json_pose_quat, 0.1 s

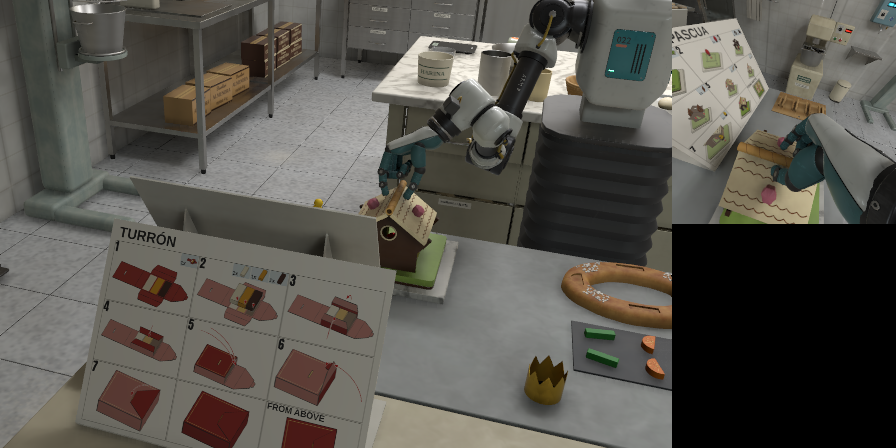R 517 -422 178, 42 -2 -91, -4 -100 0, 15, tips 15 26 124, 15 69 126, 7 43 70, -10 41 65, -21 39 58. Base. Camera 1727 -213 730, -86 -23 -46, -29 96 5
{"arm": {"position": [0.517, -0.422, 0.178], "rotation": [0.006, 0.976, -0.019, 0.217], "gripper": 0.015, "thumb": [0.015, 0.026, 0.124], "index": [0.015, 0.069, 0.126], "middle": [0.007, 0.043, 0.070], "ring": [-0.010, 0.041, 0.065], "little": [-0.021, 0.039, 0.058]}, "base": [0.000, 0.000, 0.000]}

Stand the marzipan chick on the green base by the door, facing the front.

{"arm": {"position": [0.514, -0.422, 0.194], "index": [0.015, 0.068, 0.126], "middle": [0.007, 0.043, 0.072], "ring": [-0.010, 0.041, 0.066], "little": [-0.022, 0.039, 0.059]}}
